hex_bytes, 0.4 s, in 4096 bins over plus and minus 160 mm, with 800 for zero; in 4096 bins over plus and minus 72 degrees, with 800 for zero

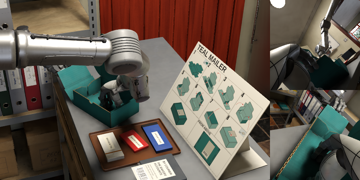R -93 986 1355, 1 100 0, -69 0 72, 47, tips 13 19 134, 25 82 135, 7 82 135, -11 83 132. L -304 934 1543, 69 54 -47, -39 83 39, 47, tips 13 -17 134, 25 -81 135, 7 -81 136, -11 -82 131. Base. Camera 1864, 0 55 83, 100 0 0

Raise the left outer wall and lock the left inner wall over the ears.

7F480180580080080087E7FE7F280280080080080181680380080080081F61A95F8317F57FB9048037ED800800800800800800800800800800800800800
